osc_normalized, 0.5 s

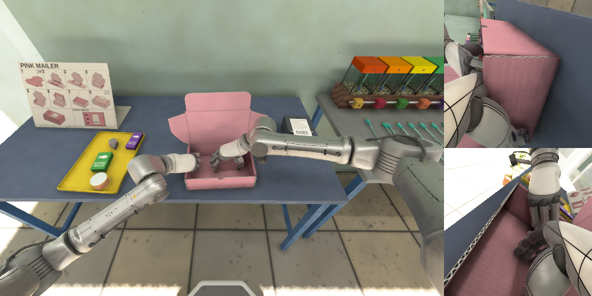R 568 -23 18, 4 2 -100, 4 100 2, 76, tips 11 5 133, 26 96 136, 7 97 135, -11 97 132. L 599 132 27, 74 4 -67, -6 100 0, 7, tips 17 -39 134, 24 -62 134, 6 -62 135, -11 -62 131. Base. Head 0 48. Camera 127 0 630, 67 0 -74, 0 -100 0

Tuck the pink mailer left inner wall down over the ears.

[0.002, 0.001, -0.001, 0.000, 0.000, 0.000, -0.40, 0.000, 0.000, 0.000, 0.000, 0.000, 0.000, 0.000, 0.000, 0.000, 0.000, 0.000, 0.000, -0.020, -0.003, 0.077, -0.004, 0.165, 0.003, 0.70, -0.005, 0.054, 0.005, 0.003, -0.044, 0.003, 0.000, -0.043, 0.000, 0.000, -0.042, 0.006, 0.000, 0.000, 0.000, 0.000, 0.000]
